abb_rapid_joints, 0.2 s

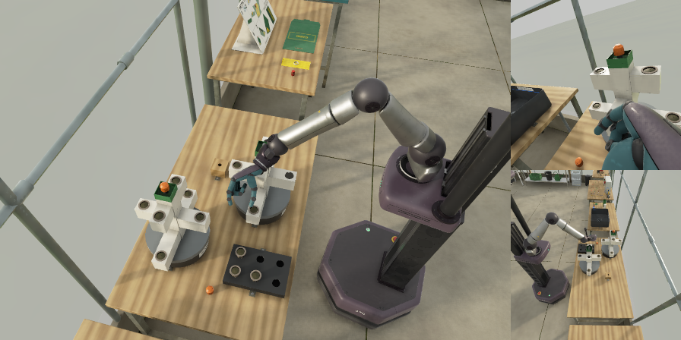R joints -27 48 -7 87 -79 -41 119, 579 391 333, -27 73 -63, 94 35 0, 37, tips 15 11 124, 15 82 126, 7 44 74, -10 40 66, -21 39 59. Torso joints 707. Base. Camera 270 1004 1359, 24 -58 -78, -91 -41 2
MoveAbsJ [-26.9,47.8,-7.1,87.2,-78.8,-41.3,119.0], vmax, fine, tool0;
g_MoveTo 36.8;
Set_thumb [14.9,11.1,124.4];
Set_index [15.3,82.1,125.8];
Set_middle [6.6,43.7,74.0];
Set_ring [-9.6,40.1,65.6];
Set_little [-21.3,39.1,59.3];
Set_torso [707.1];
Set_base [0.0,0.0,0.0];

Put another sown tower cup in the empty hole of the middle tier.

MoveAbsJ [-33.1,50.1,-5.0,95.7,-53.5,-36.4,98.6], vmax, fine, tool0;
Set_thumb [15.4,11.4,124.8];
Set_middle [6.6,43.7,74.1];
Set_ring [-9.6,40.0,65.7];
Set_little [-20.7,39.2,58.7];
Set_base [0.3,-0.2,0.0];
